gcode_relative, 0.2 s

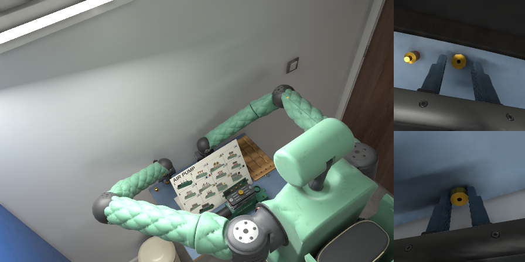R 806 -2 21, 21 -3 -98, 13 99 0, 25. L 809 259 52, 27 0 -96, 0 -100 0, 38. Base. Camera -205 496 1636, 58 -28 -76, -53 -84 -10

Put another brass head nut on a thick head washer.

T1 G91 G1 X-0.2 Y0.1 Z19.8 A0.0 B0.0 C0.0 S20.2
